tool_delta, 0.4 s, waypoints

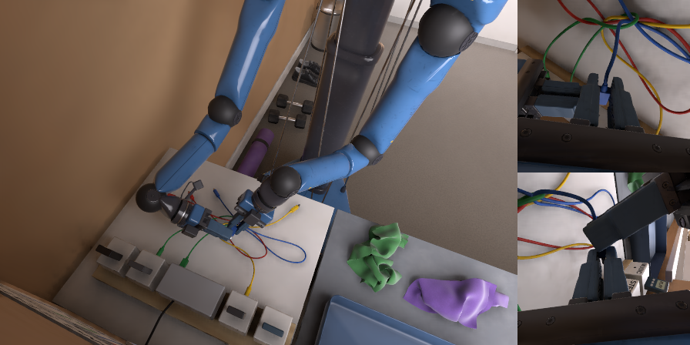R -66 807 355, 84 49 -22, 46 -87 -19, 9. L -43 811 381, -57 80 -17, 80 50 -34, 16. Base. Camera 1656, 2 82 57, 100 -3 0

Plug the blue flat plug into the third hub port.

R500500500500500500511 L500500500500500500484 B500500500
